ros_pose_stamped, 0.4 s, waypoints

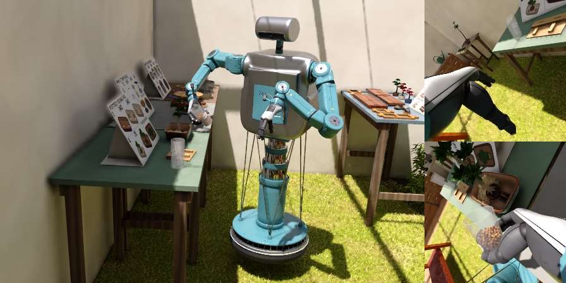R 223 -359 89, 13 95 -28, 64 -30 -70, 52, tips 14 12 124, 21 78 125, 4 79 125. L 395 109 121, 0 0 -100, -100 0 0, 96, tips 15 12 123, 21 -106 124, 4 -106 125. Base. Camera 2160 906 678, -81 -50 -30, -53 84 4
right_pose: {position: {x: 0.2230, y: -0.3589, z: 0.0891}, orientation: {x: -0.763, y: -0.240, z: -0.256, w: 0.542}}
right_gripper: {position: 0.0517}
right_thumb: {thumb_x: 0.0144, thumb_y: 0.0120, thumb_z: 0.1242}
right_index: {index_x: 0.0214, index_y: 0.0782, index_z: 0.1251}
right_middle: {middle_x: 0.0038, middle_y: 0.0792, middle_z: 0.1250}
left_pose: {position: {x: 0.3949, y: 0.1087, z: 0.1205}, orientation: {x: 0.707, y: -0.707, z: -0.001, w: 0.001}}
left_gripper: {position: 0.0960}
left_thumb: {thumb_x: 0.0152, thumb_y: 0.0120, thumb_z: 0.1231}
left_index: {index_x: 0.0212, index_y: -0.1057, index_z: 0.1242}
left_middle: {middle_x: 0.0041, middle_y: -0.1062, middle_z: 0.1253}
base: {forward: 0.0000, left: 0.0000, turn_left: 0.000}

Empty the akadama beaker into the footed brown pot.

right_pose: {position: {x: 0.2260, y: -0.3613, z: 0.0907}, orientation: {x: -0.759, y: -0.216, z: -0.236, w: 0.567}}
right_gripper: {position: 0.0368}
right_thumb: {thumb_x: 0.0154, thumb_y: 0.0234, thumb_z: 0.1232}
right_index: {index_x: 0.0213, index_y: 0.0717, index_z: 0.1242}
right_middle: {middle_x: 0.0040, middle_y: 0.0745, middle_z: 0.1241}
left_pose: {position: {x: 0.3946, y: 0.1091, z: 0.1201}, orientation: {x: 0.707, y: -0.707, z: 0.000, w: 0.000}}
base: {forward: 0.0003, left: 0.0002, turn_left: 0.000}
